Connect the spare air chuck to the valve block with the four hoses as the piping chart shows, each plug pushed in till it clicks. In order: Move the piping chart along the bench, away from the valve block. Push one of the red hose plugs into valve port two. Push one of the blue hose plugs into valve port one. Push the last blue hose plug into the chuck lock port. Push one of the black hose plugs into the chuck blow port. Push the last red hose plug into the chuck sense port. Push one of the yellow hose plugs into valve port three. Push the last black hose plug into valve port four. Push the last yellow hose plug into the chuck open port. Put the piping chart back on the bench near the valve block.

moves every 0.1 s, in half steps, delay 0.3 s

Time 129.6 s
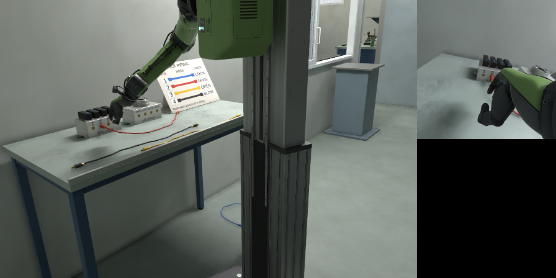C520 R393601590465593488444490582015t518526606i517568607m506543574r490540566e470521619

B474499559
R500500500 B478499551
B484500538
B490500524
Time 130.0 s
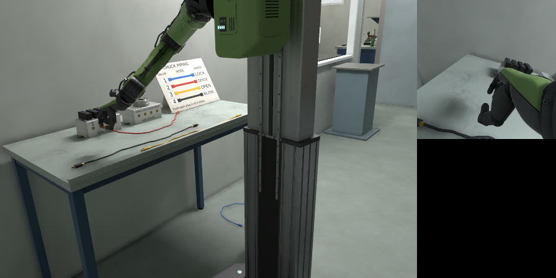C520 R391601568468593481428490569015t518526606i517568607m506543574r490540566e461521612

R498500501 B496500511
R500500503 B497500504
B493500502
B487500502
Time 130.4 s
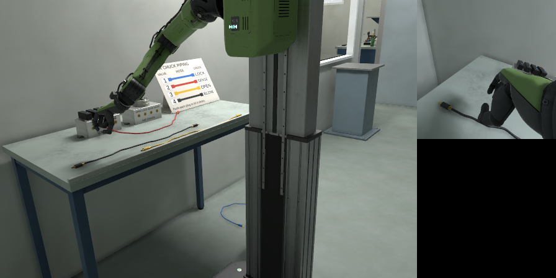C520 R392601556471593477421490560015t518526606i517568607m506543574r490540566e456521608

B481500501
B476500499
B471500498
R500500500500502500500 B466501497
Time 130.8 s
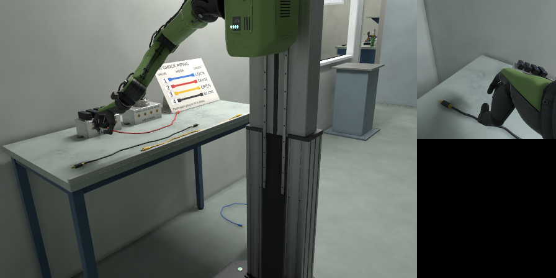C520 R393601557471593477420490559015t518526606i517568607m506543574r490540566e457520609

B461501497
B456501498
B452501500
B448501500
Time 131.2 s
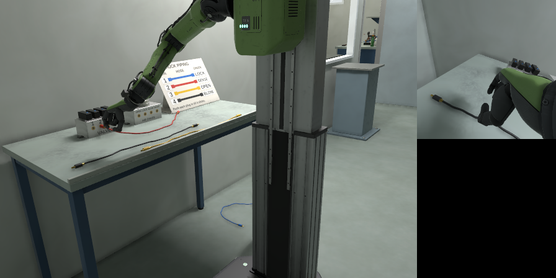C520 R401601565471593477420490559015t518526606i517568607m506543574r490540566e464521617

B444501501
B439500502
B436500502
B433500502
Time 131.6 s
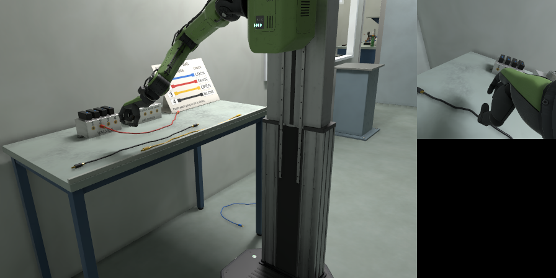C520 R414601580471593477421490560015t518526606i517568607m506543574r490540566e478521632

B431500501
B428500501
B426500501
B424500501
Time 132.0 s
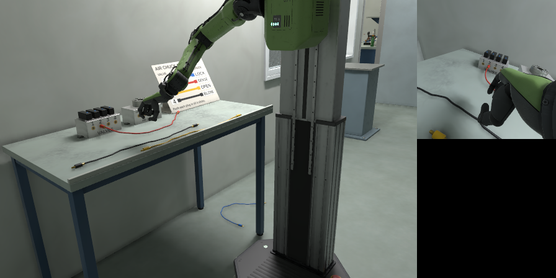C520 R431601599471593477421490560015t518526606i517568607m506543574r490540566e494521651

B423500502
B421500501
B421500501
B421500501
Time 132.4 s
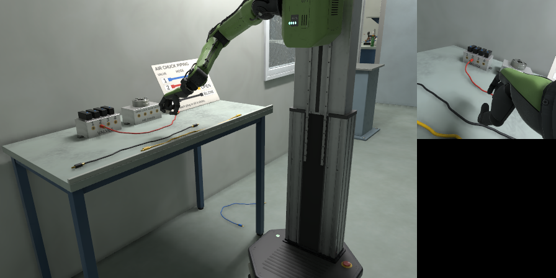C520 R451601621471593477420490560015t518526606i517568607m506543574r490540566e514521674

B421500502
B421500502
B422500501
B423500501
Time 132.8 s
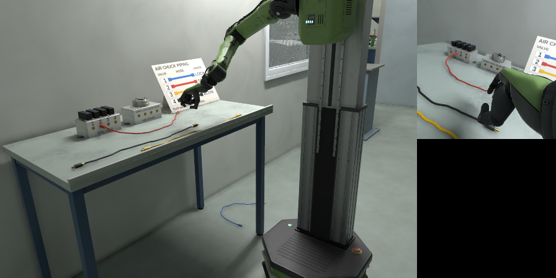C520 R469601643471593477420490560015t518526606i517568607m506543574r490540566e535521698

B425500501
B427500501
B429500501
B431500501
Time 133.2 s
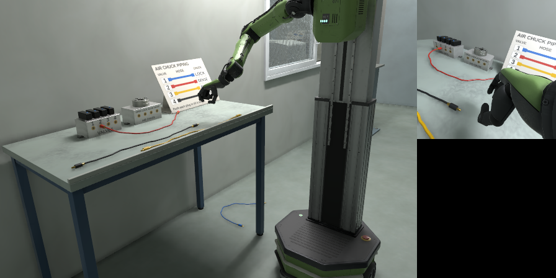C520 R490601667471593477420490559015t518526606i517568607m506543574r490540566e556521722

B435500501
B438500501
B442500501
B445500501
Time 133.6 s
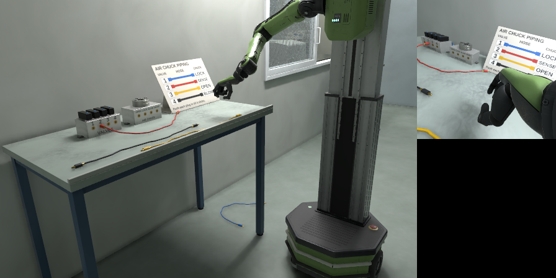C520 R512601692471593477420490559015t518526606i517568607m506543574r490540566e575521744

B450500501
B454500501
B459500501
B463500500
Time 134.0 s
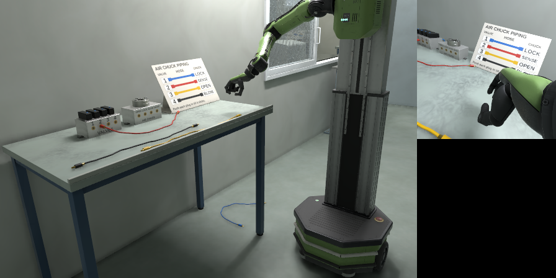C520 R528601710471593476420490559015t518526606i517568607m506543574r490540566e590521763

B468500500
B473500500
B478500501
B484500500
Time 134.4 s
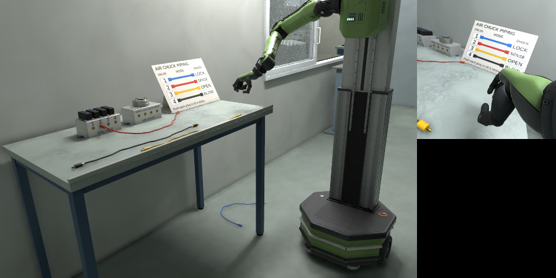C520 R539601723471593476420490559015t518526606i517568607m506543574r490540566e602521776

B489500500
hold
hold
hold
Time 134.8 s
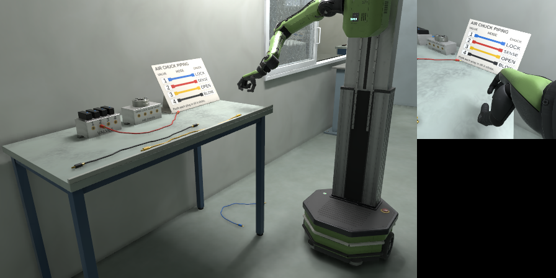C520 R545601730471593476420490559015t518526606i517568607m506543574r490540566e608521783

hold
hold
hold
B500500499
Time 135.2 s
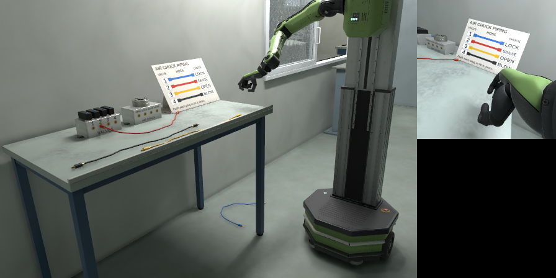C520 R546601731471593476420490559015t518526606i517568607m506543574r490540566e609521784

B500500495
B500500487
B500500478
B500500469
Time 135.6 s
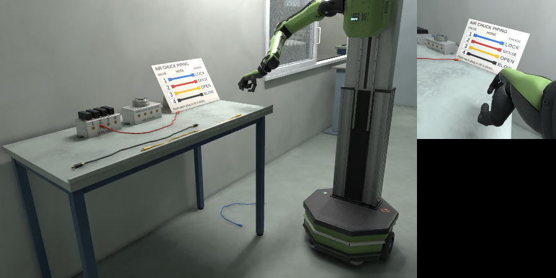C520 R546601731471593476420490559015t518526606i517568607m506543574r490540566e609521784

R502500503 B500500461
B500500454
B500500447
R500498500 B500500441
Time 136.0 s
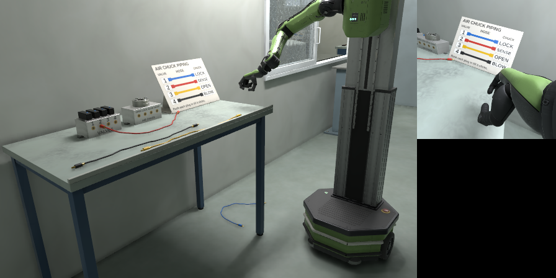C520 R547601739470593478423490563015t518526606i517568607m506543574r490540566e613521789

B500500434
B500500429
R502500501 B500500424
B500500420
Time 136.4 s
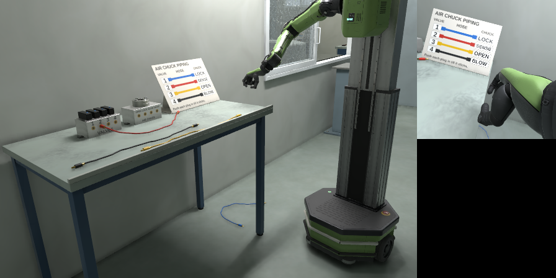C520 R554601761467593483433490574015t518526606i517568607m506543574r490540566e626521801

B500500416
R500498500 B500500414
B500500413
B500500412
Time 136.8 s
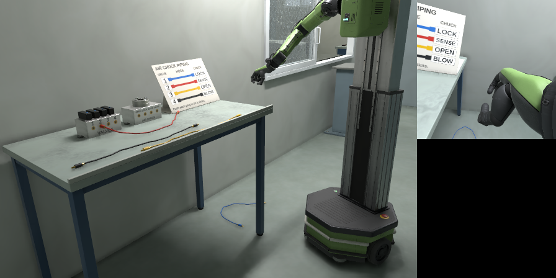C520 R567601787464593489448490585015t518526606i517568607m506543574r490540566e647520815

B500500411
B500500412
B500500414
B500500417
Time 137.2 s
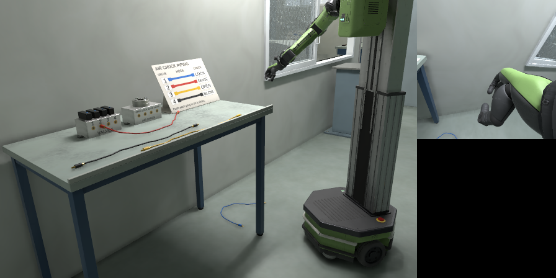C520 R594601821463593499473490596015t518526606i517568607m506543574r490540566e675520824

B500500421
B500500425
B500500430
B500500435
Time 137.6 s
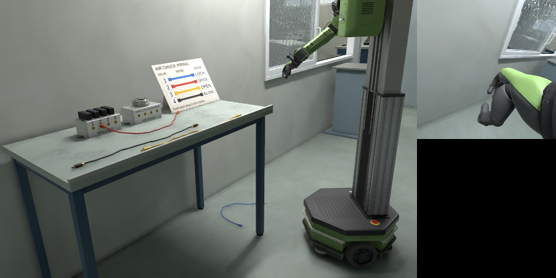C520 R625601843464593508497490599015t518526606i517568607m506543574r490540566e704520827

B500500441
B500500448
B500500455
R498500499 B500500464
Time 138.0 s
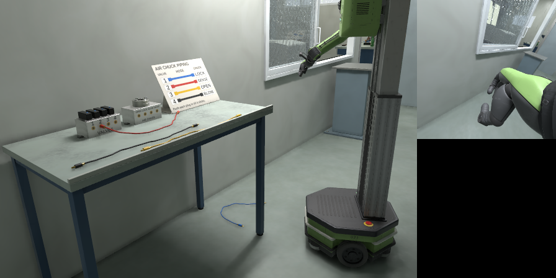C520 R654601856466593516517490598015t518526606i517568607m506543574r490540566e729520823

B500500471
B500500480
R498498501 B500500488
R496498499
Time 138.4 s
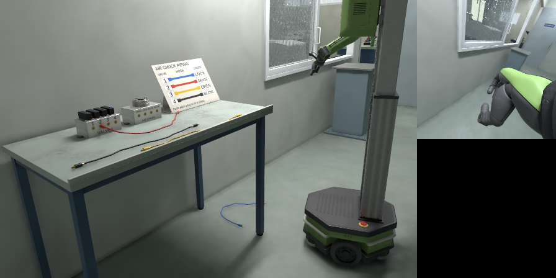C520 R672601860468593520529490595015t518526606i517568607m506543574r490540566e744520818

R496500499
hold
hold
hold
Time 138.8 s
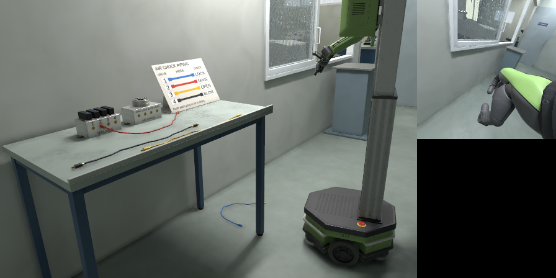C520 R680601861469593521534490593015t518526606i517568607m506543574r490540566e748521816

E504500
E521503
E549508
E582513
E613518
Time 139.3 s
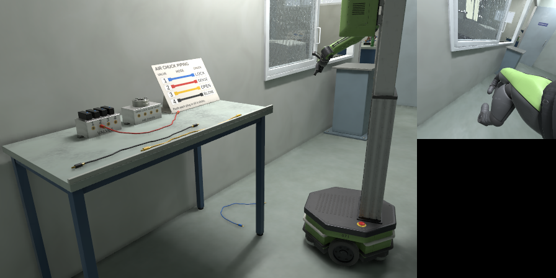C520 R680601861469593521534490593015t518526606i517568607m506543574r490540566e748521816

E638522
E655525
E662526
E658526
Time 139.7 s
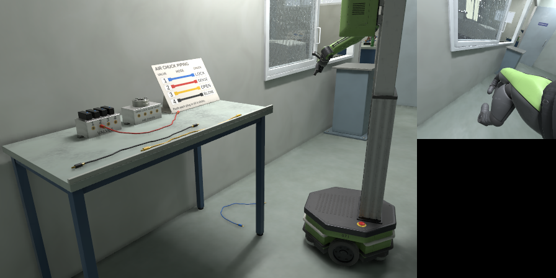C520 R680601861469593521534490593015t518526606i517568607m506543574r490540566e748521816

E644524
E621520
E590515
E554509
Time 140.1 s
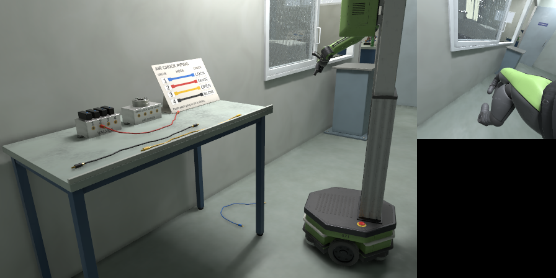C520 R680601861469593521534490594015t518526606i517568607m506543574r490540566e748521816

hold
hold
hold
hold
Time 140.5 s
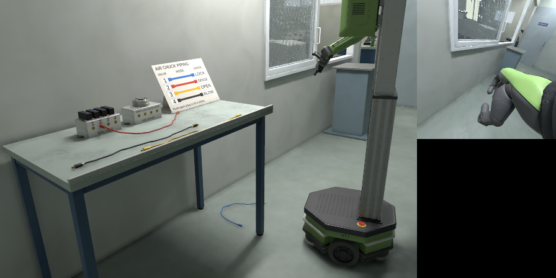C520 R680601861469593521534490593015t518526606i517568607m506543574r490540566e748521816

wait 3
B500500503
B500500509
B500500517
B500500524
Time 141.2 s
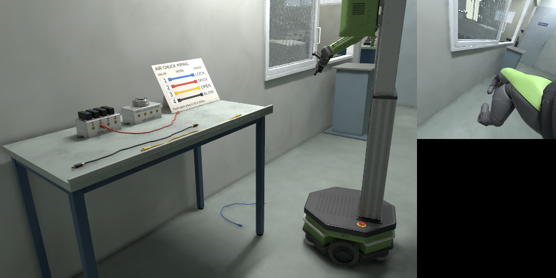C520 R680601861469593521534490593015t518526606i517568607m506543574r490540566e748521816

R497500499 B500500531
B500500537
R497500499 B500500544
B500500550
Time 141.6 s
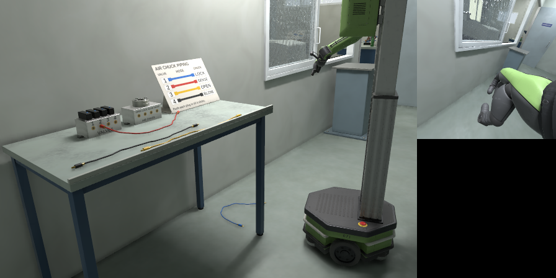C520 R673601860468593520530490595015t518526606i517568607m506543574r490540566e744521818

B500500556
B500500561
R497498499 B500500566
B500500571
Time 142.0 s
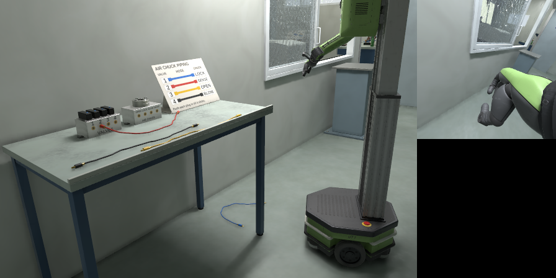C520 R655601856466593516519490598015t518526606i517568607m506543574r490540566e730522822

B500500575
B500500578
B500500582
B500500584
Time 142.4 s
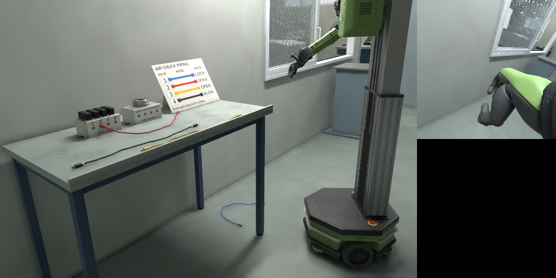C520 R628601845464593510500490599015t518526606i517568607m506543574r490540566e708522826

B500500587
B500500588
B500500590
R498500498 B500500590
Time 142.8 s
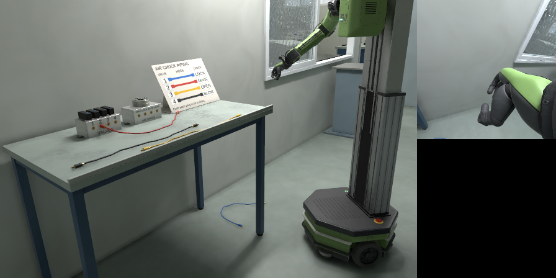C520 R598601825463593501477490597015t518526606i517568607m506543574r490540566e681522824

B500500590
B500500589
B500500589
B500500587
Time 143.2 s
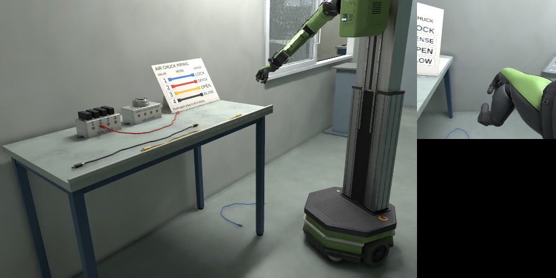C520 R571601795464593492453490588015t518526606i517568607m506543574r490540566e652522816

B500500584
R502498501 B500500581
B500500578
B500500573
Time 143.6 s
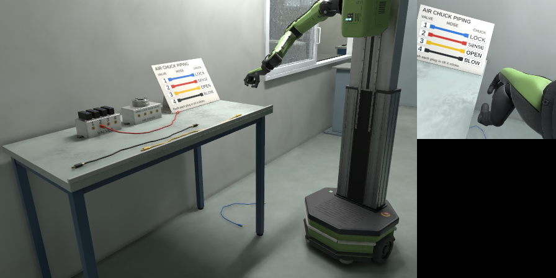C520 R553601760467593483433490574015t518526606i517568607m506543574r490540566e626523800

B500500569
B500500564
B500500559
B500500553
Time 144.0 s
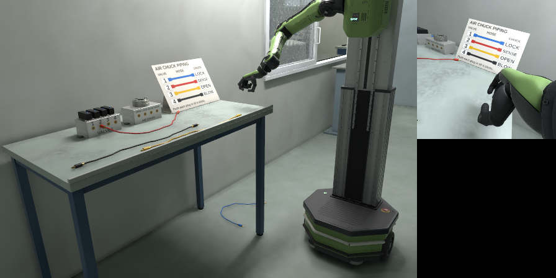C520 R545601727472593476418490557015t518526606i517568607m506543574r490540566e607522782

B500500548
B500500542
R499500503 B500500535
B500500527
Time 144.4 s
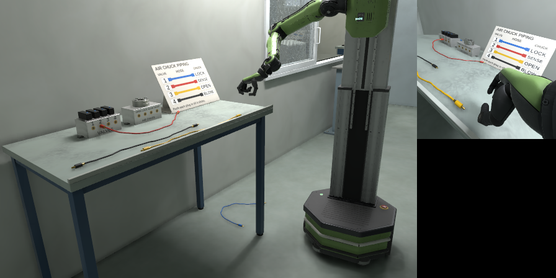C520 R544601703476593472411490544015t518526606i517568607m506543574r490540566e596522765

B500500521
B500500514
R501498502 B500500507
B498500503
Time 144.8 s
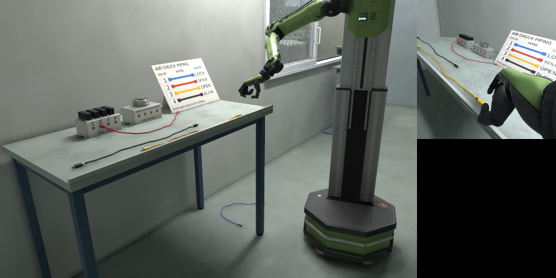C520 R546601684479593469406490532015t518526606i517568607m506543574r490540566e590522754

R501500502 B494500504
B487500507
B480500511
B473500514
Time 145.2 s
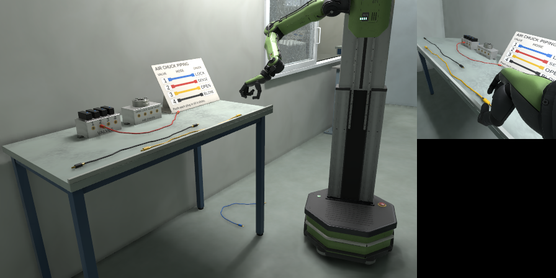C520 R547601680480593469405490530015t518526606i517568607m506543574r490540566e589521751

B468499518
R501498502 B462499522
B456499525
B451499527
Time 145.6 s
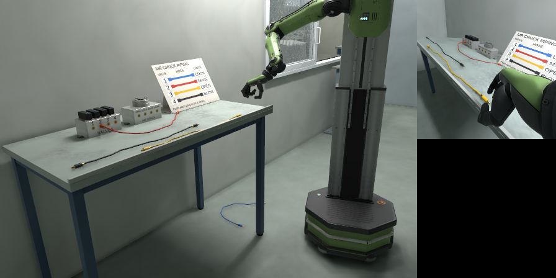C520 R550601683481593468404490527015t518526606i517568607m506543574r490540566e590521755

R501498502 B446498531
B441498533
B437498534
B434498536
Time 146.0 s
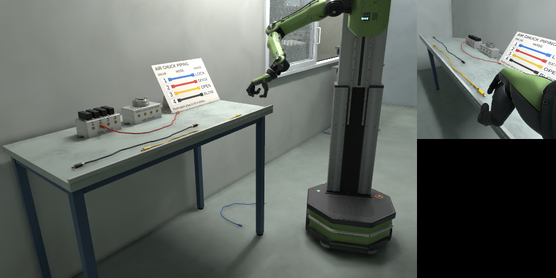C520 R558601689483593467403490520015t518526606i517568607m506543574r490540566e593521763

B430497539
R502500499 B427497541
B425497541
B424497542
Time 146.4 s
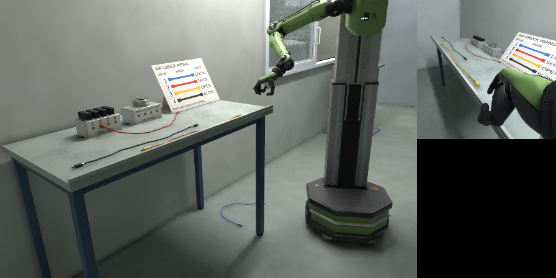C520 R569601699487593465401490510015t518526606i517568607m506543574r490540566e596522777

B423497543
B422497544
B422497544
B423497544
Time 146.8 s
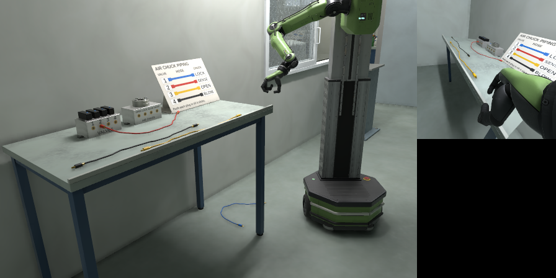C520 R580601712491593464401490499015t518526606i517568607m506543574r490540566e598522793

B424497543
B425497541
B428497540
B431497539
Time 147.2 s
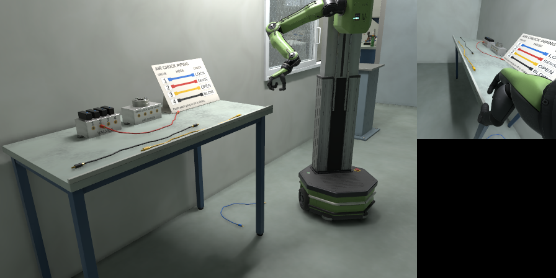C520 R591601727496593463402490486015t518526606i517568607m506543574r490540566e598522810

B434497537
B437498534
B441498531
R498500500 B446498530
